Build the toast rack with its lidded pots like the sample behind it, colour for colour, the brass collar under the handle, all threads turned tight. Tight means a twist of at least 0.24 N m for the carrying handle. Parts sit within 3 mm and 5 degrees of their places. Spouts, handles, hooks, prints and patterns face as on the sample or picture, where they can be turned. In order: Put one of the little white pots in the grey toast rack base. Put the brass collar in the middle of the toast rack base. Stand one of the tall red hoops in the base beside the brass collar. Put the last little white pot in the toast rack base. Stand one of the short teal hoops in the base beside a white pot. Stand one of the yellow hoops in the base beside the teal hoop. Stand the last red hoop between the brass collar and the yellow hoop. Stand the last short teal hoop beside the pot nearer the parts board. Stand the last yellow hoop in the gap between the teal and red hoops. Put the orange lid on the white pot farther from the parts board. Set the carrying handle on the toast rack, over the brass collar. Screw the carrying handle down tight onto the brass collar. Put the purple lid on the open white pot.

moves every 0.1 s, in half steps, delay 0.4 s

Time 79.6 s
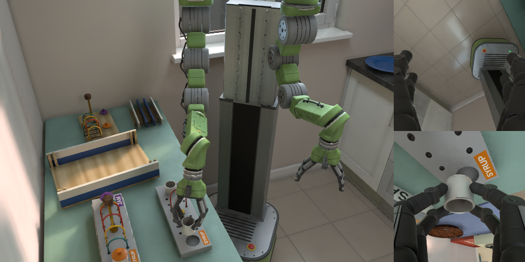C533 R489721450490591459598501478029t518477646i518522646m482522646r482478646e496661553 L603710491500600500407500538126t518574647i518426647m482426647r482574647e590665566

hold
hold
hold
R497498502
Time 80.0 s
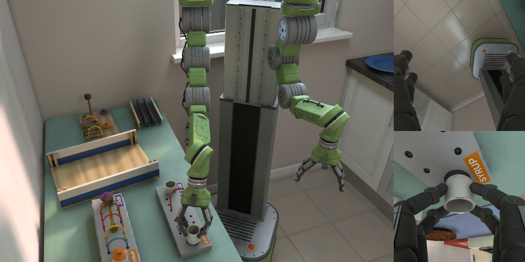C533 R491724449492591458598500480029t518477646i518522646m482522646r482478646e497660552 L603710491500600500407500538126t518574647i518426647m482426647r482574647e590665566

R495498503
hold
hold
hold
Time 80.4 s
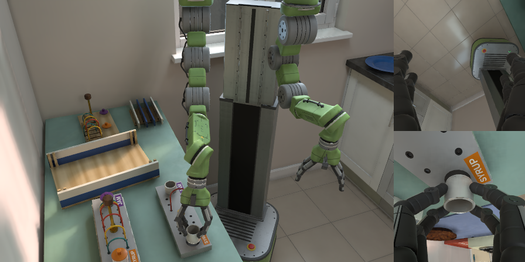C533 R491724449492590458598500480029t518477646i518522646m482522646r482478646e496660552 L603710491500600500407500538126t518574647i518426647m482426647r482574647e590665566

R499504503
R499510503
R499514503
R499516505
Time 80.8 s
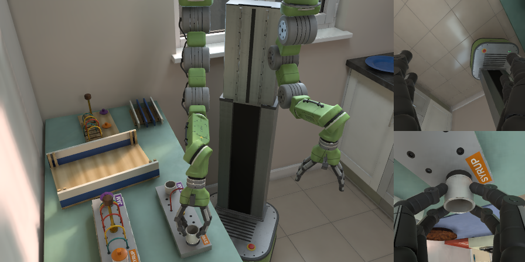C533 R490724449492590458598500480029t518477646i518522646m482522646r482478646e496660552 L603710491500600500407500538126t518574647i518426647m482426647r482574647e590665566

R499516505
R499514503t500505498i500491497m500493498r500510497
Rt500502499i500497499m500498499r500503499
Rt500499500i500501500m500501500r500499500
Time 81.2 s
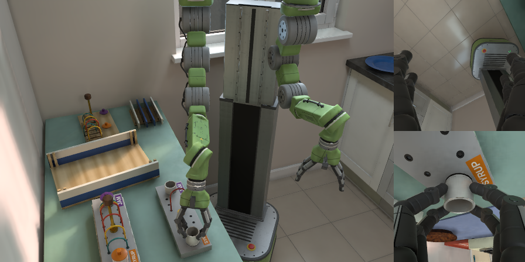C533 R490728449492591458598500480029t518477646i518522646m482522646r482478646e496660552 L603710491500600500407500538126t518574647i518426647m482426647r482574647e590665566

Rt500499500i500501500m500501500r500499500
Rt500498500i500501500m500501500r500498500
Rt500498500i500502500m500502500r500498500
Rt500495500i500506500m500506500r500494500
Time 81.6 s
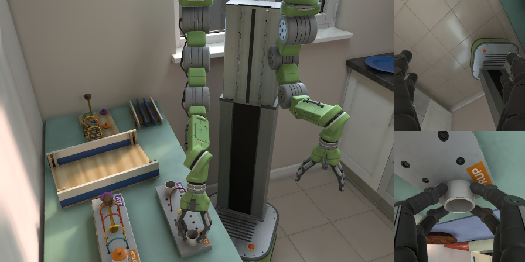C533 R490730449492590458598500480031t518476646i518523646m482523646r482477646e496660551 L603710491500600500407500538126t518574647i518426647m482426647r482574647e590665566

Ri500506500
hold
hold
Rt500499500
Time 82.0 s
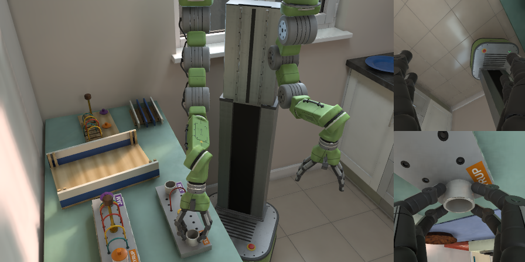C533 R490730449492590458598500480037t518473646i518526646m482526646r482473646e496660551 L603710491500600500407500538126t518574647i518426647m482426647r482574647e590665566

hold
hold
hold
hold
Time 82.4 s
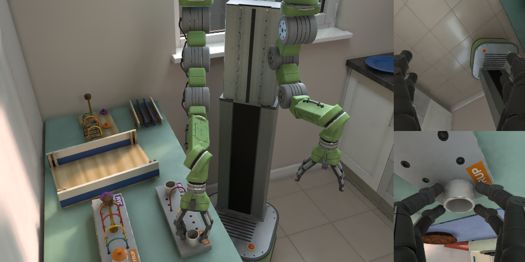C533 R490730449492590458598500480044t518470646i518530647m482530646r482470646e496660551 L603710491500600500407500538126t518574647i518426647m482426647r482574647e590665566

hold
hold
R500486504
R499472505
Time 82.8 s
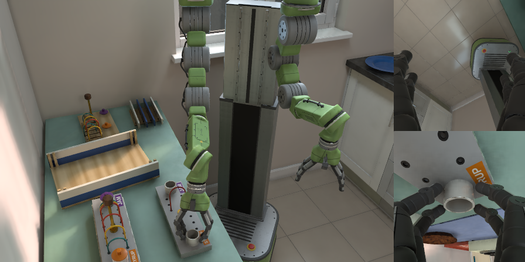C533 R490730449492590458598500480045t518470646i518530647m482530646r482470646e496660551 L603710491500600500407500538126t518574647i518426647m482426647r482574647e590665566

R495462508
R488458512502502499500
R472454527502508499500
R454450544500512500500
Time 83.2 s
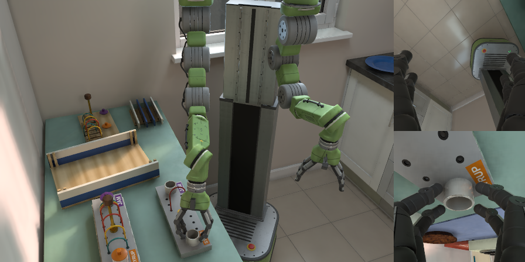C533 R491727449492590458598500480045t518470646i518530647m482530646r482470646e496660552 L603710491500600500407500538126t518574647i518426647m482426647r482574647e590665566

R439452561500516500500
R429456569500520500500
R423462573500520500500
R424468575502520499500
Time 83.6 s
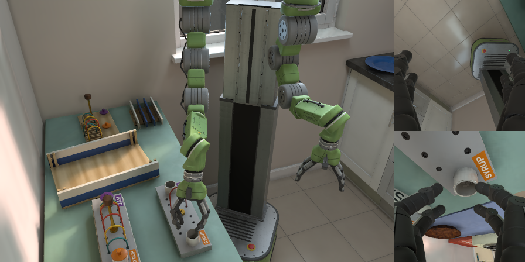C533 R485717454490591459597500475045t518470646i518530647m482530646r482470646e495664558 L603710491500600500407500538126t518574647i518426647m482426647r482574647e590665566

R424474575502520499500
R422476576503522501500t500502500i500497500m500498500r500503500
R423478577501522502500t500508500i500492500m500492500r500508500
R424480579501520502500t500511500i500488500m500489500r500512500
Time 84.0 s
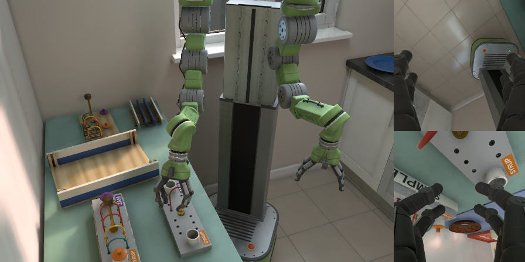C533 R470709469485591460592499462045t518470646i518530647m482530646r482470646e490671569 L603710491500600500407500538126t518574647i518426647m482426647r482574647e590665565

R422484580503518501500t500511500i500488500m500489500r500512500
R422486580502518499500t500501500i500497500m500498500r500503500
R423488582502520499500t500505499i500492498m500492498r500507498
R425490581501520502500t500504500i500496500m500496500r500504500
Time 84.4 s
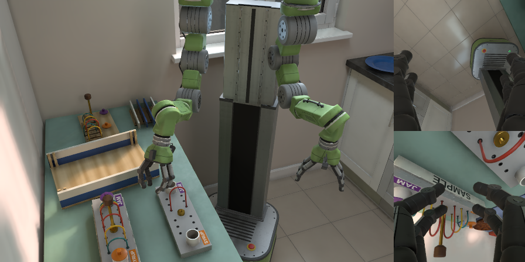C533 R454704486479591463586499449031t518477646i518523647m482524646r482476647e487674579 L603710491500600500407500538126t518574647i518426647m482426647r482574647e590665565

R426492582501518502500t500504501
R427492584503518501500t500500501i500499500r500501500
R430492585503518501500t500504499i500493498m500493498r500507498
R430492585501520502500t500501500i500501500m500499500r500500501
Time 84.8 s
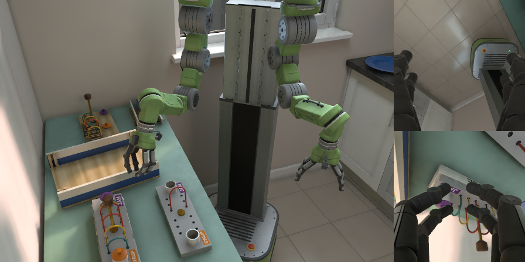C533 R438701503475591466578499437015t518484646i518515646m482516646r482485646e484676587 L603710491500600500407500538126t518574647i518426647m482426647r482574647e590665565

R431494587500520500500i500502501r500499501
R434494587502518499500r500497501
R435494586503518501500
R437496590501518502500
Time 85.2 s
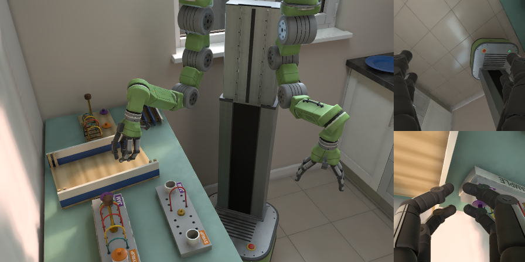C533 R423700521470591470569499428009t518487646i518511645m482512645r482489646e483678594 L603710491500600500407500538126t518574647i518426647m482426647r482574647e590665565

R440496590501518502500
R441496592501518502500
R444496593502518499500
R447496593502518499500
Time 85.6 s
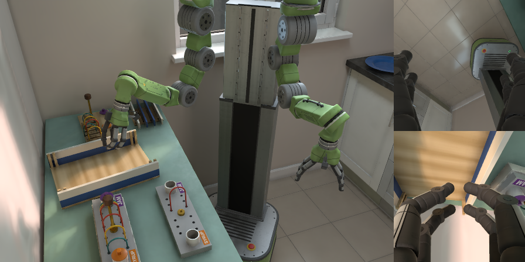C533 R409699540467591475559499419013t518486647i518514647m482514646r482486647e481678600 L603710491500600500407500538126t518574647i518426647m482426647r482574647e590665565

R448498595501520502500
R449500597501520502500
R452500597503518501500
R454502598503518501500
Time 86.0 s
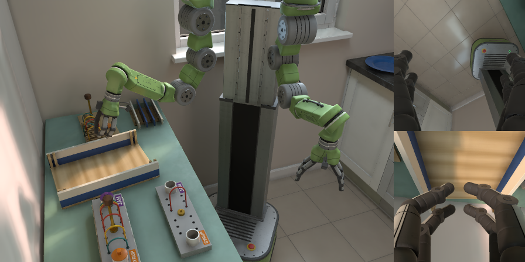C533 R397698560465591479548499412013t518486647i518514647m482514646r482486647e479678604 L603710491500600500407500538126t518574647i518426647m482426647r482574647e590665565

R456504597500520500500
R457506599500520500500
R458508600503520501500
R460512599503520501500
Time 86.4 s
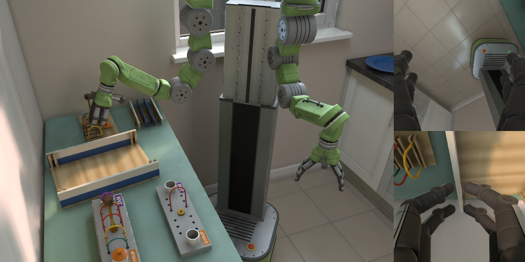C533 R386699581462591485535499406013t518486647i518514647m482514646r482486647e476677607 L603710491500600500407500538126t518574647i518426647m482426647r482574647e590665565

R462516598500520500500
R462518598500520500500
R462522598501522502500
R462526596501522502500
